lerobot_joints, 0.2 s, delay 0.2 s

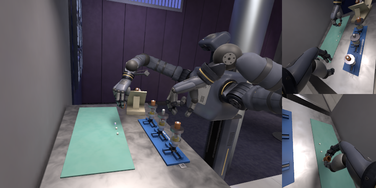R joints 111 36 -105 100 94 -50 20, 564 -60 980, 0 0 -100, 71 71 0, 14, tips 15 30 124, 23 59 125, 6 60 125, -10 42 56, -22 41 51. L joints 138 76 -112 111 115 -72 -10, 452 301 1079, 0 0 -100, -70 71 0, 27, tips 15 -26 124, 24 -68 125, 6 -68 125, -10 -40 66, -21 -39 59. Torso joints 599. Base. Camera 777 749 1281, -35 -90 -27, -94 34 8
{"right_j1.pos": 111.2, "right_j2.pos": 36.3, "right_j3.pos": -105.1, "right_j4.pos": 99.6, "right_j5.pos": 94.4, "right_j6.pos": -49.6, "right_j7.pos": 20.2, "right_grip.pos": 15, "right_thumb_x.pos": 15.3, "right_thumb_y.pos": 30.1, "right_thumb_z.pos": 124.1, "right_index_x.pos": 23.4, "right_index_y.pos": 59.3, "right_index_z.pos": 125.3, "right_middle_x.pos": 6.2, "right_middle_y.pos": 59.9, "right_middle_z.pos": 125.5, "right_ring_x.pos": -9.6, "right_ring_y.pos": 41.5, "right_ring_z.pos": 56.2, "right_little_x.pos": -21.5, "right_little_y.pos": 40.7, "right_little_z.pos": 51.2, "left_j1.pos": 138.0, "left_j2.pos": 76.0, "left_j3.pos": -112.4, "left_j4.pos": 110.7, "left_j5.pos": 115.4, "left_j6.pos": -72.2, "left_j7.pos": -9.5, "left_grip.pos": 28, "left_thumb_x.pos": 15.3, "left_thumb_y.pos": -25.8, "left_thumb_z.pos": 124.4, "left_index_x.pos": 23.9, "left_index_y.pos": -68.1, "left_index_z.pos": 125.3, "left_middle_x.pos": 6.2, "left_middle_y.pos": -68.1, "left_middle_z.pos": 125.1, "left_ring_x.pos": -10.2, "left_ring_y.pos": -40.2, "left_ring_z.pos": 65.6, "left_little_x.pos": -21.2, "left_little_y.pos": -39.3, "left_little_z.pos": 59.2, "t1.pos": 599.4, "forward.pos": 0.0, "left.pos": 0.0, "turn_left.pos": 0.0}

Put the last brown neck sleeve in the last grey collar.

{"right_j1.pos": 116.0, "right_j2.pos": 29.4, "right_j3.pos": -102.2, "right_j4.pos": 107.2, "right_j5.pos": 92.5, "right_j6.pos": -52.2, "right_j7.pos": 33.5, "right_grip.pos": 0, "right_thumb_x.pos": 16.3, "right_thumb_y.pos": 46.8, "right_thumb_z.pos": 119.0, "right_index_x.pos": 22.3, "right_index_y.pos": 52.8, "right_index_z.pos": 123.2, "right_middle_x.pos": 5.7, "right_middle_y.pos": 51.2, "right_middle_z.pos": 121.4, "right_ring_x.pos": -10.1, "right_ring_y.pos": 42.5, "right_ring_z.pos": 55.7, "right_little_x.pos": -21.3, "right_little_y.pos": 41.1, "right_little_z.pos": 50.8, "left_j1.pos": 138.0, "left_j2.pos": 76.0, "left_j3.pos": -112.4, "left_j4.pos": 110.7, "left_j5.pos": 115.4, "left_j6.pos": -72.1, "left_j7.pos": -9.6, "left_grip.pos": 29, "left_thumb_x.pos": 15.4, "left_thumb_y.pos": -26.0, "left_thumb_z.pos": 124.4, "left_index_x.pos": 24.3, "left_index_y.pos": -68.0, "left_index_z.pos": 125.3, "left_middle_x.pos": 6.2, "left_middle_y.pos": -67.7, "left_middle_z.pos": 125.0, "left_ring_x.pos": -10.3, "left_ring_y.pos": -40.2, "left_ring_z.pos": 65.5, "left_little_x.pos": -21.5, "left_little_y.pos": -39.3, "left_little_z.pos": 58.5, "t1.pos": 599.1, "forward.pos": 0.0, "left.pos": 0.0, "turn_left.pos": 0.0}
